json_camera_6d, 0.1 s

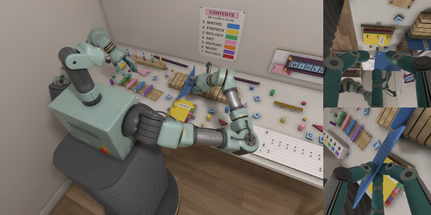R 165 -118 1111, -44 4 90, 69 65 31, 1, tips 0 -10 147, 6 5 146, -7 5 145. L -156 -192 1120, 62 64 45, -3 -55 83, 29, tips 0 23 147, 19 -11 147, -20 -11 147. Base. Camera 996, -10 -63 -77
{"right": {"position": [0.165, -0.118, 1.111], "rotation": [0.571, -0.758, 0.314, 0.694, 0.651, 0.309], "gripper": 0.001, "thumb": [0.000, -0.010, 0.147], "index": [0.006, 0.005, 0.146], "middle": [-0.007, 0.005, 0.145]}, "left": {"position": [-0.156, -0.192, 1.120], "rotation": [-0.784, 0.530, 0.322, -0.034, -0.555, 0.831], "gripper": 0.029, "thumb": [0.000, 0.023, 0.147], "index": [0.019, -0.011, 0.147], "middle": [-0.020, -0.011, 0.147]}, "base": [0.000, 0.000, 0.000]}

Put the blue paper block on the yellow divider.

{"right": {"position": [0.155, -0.082, 1.121], "rotation": [0.608, -0.718, 0.338, 0.540, 0.687, 0.486], "gripper": 0.000, "thumb": [0.000, 0.000, 0.142], "index": [-0.004, -0.002, 0.140], "middle": [0.002, -0.001, 0.140]}, "left": {"position": [-0.156, -0.192, 1.120], "rotation": [-0.784, 0.531, 0.322, -0.034, -0.554, 0.832], "gripper": 0.030, "thumb": [0.000, 0.023, 0.147], "index": [0.020, -0.011, 0.147], "middle": [-0.020, -0.012, 0.147]}, "base": [0.000, 0.000, 0.000]}
